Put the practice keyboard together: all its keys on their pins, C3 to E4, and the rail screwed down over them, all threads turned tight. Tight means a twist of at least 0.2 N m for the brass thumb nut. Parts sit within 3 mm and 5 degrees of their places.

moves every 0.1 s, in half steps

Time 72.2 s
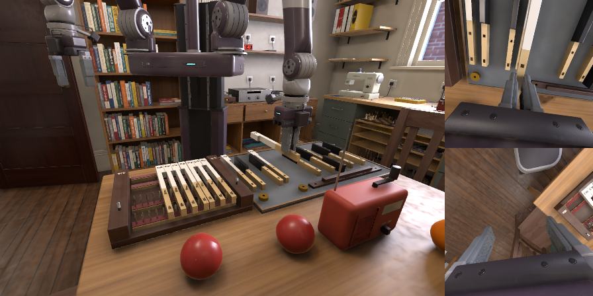C521 R390515415500600500596500473094e401396444 L547559390501600501592499539011e535436410

L398500452
L398500452498500501500
L398500452
L398500452
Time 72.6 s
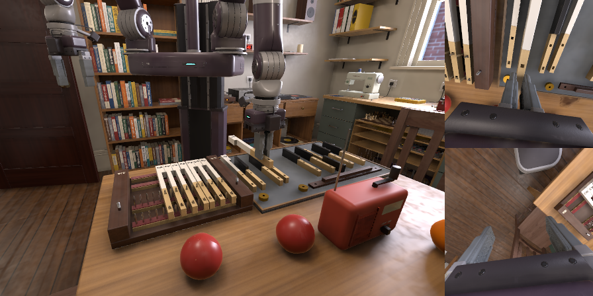C521 R390515415500600500596500473094e401396444 L526559380502600501592498539011e520437403

L400500451
L400498451
L400498451
L398500452
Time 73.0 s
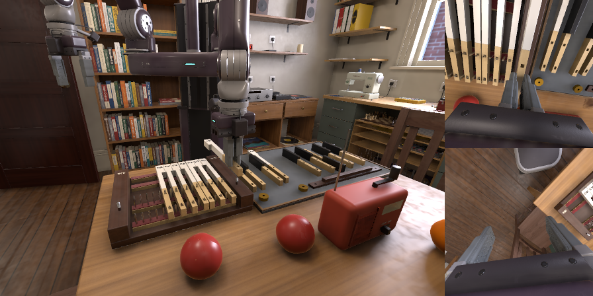C521 R390515415500600500596500473094e401396444 L505559369501600501592499539011e505439398

L399500449
L399500449
L400500451
L400500451498500501500
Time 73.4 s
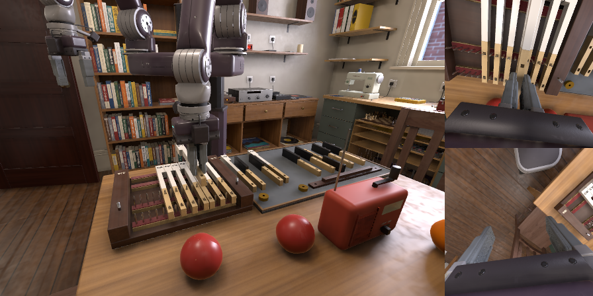C521 R389515415500600500596500473094e401396444 L486560360501600501592499539011e492444394

L404502451
L419514461500500504500
L440524473501500506500
L468518485
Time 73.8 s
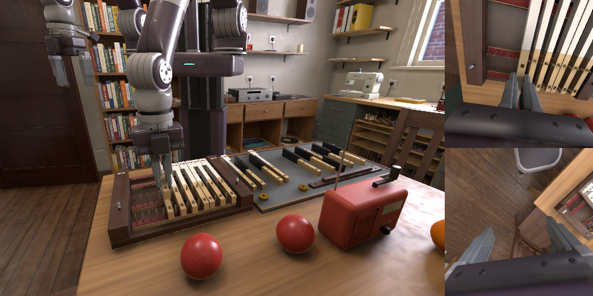C521 R389515415500600500596500473094e401396444 L466563350499600502592500539011e483453391

L489506497
hold
hold
L504508503
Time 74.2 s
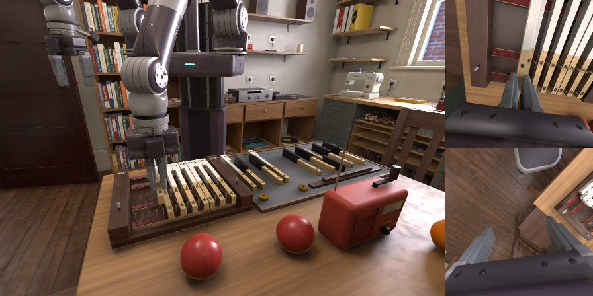C521 R389515415500600500596500473094e401396444 L465563349498600501592501539011e482454391

L504520503
L503526501
L501524502
L501528502
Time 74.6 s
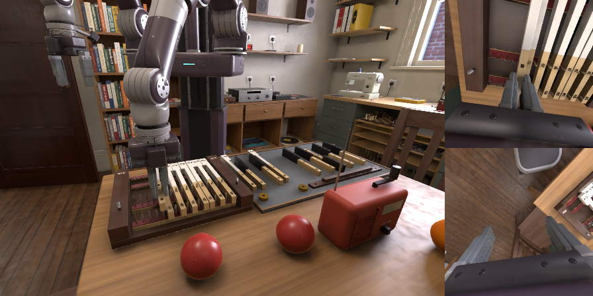C521 R389515415500600500596500473094e401396444 L465569349499600501592501539011e482458390

L501530502
L501520502
hold
L499500503501500502500
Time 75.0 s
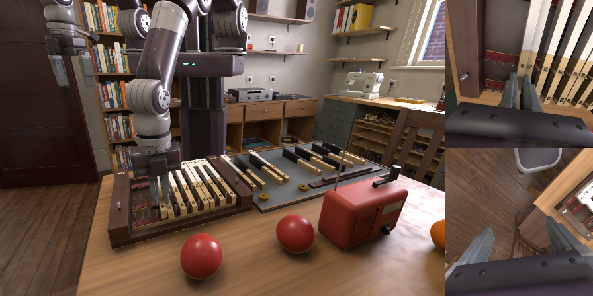C521 R389515415500600500596500473094e401396444 L465573349499600501592501539011e482462390

hold
hold
L501502502500500500510
L501502502500500500507
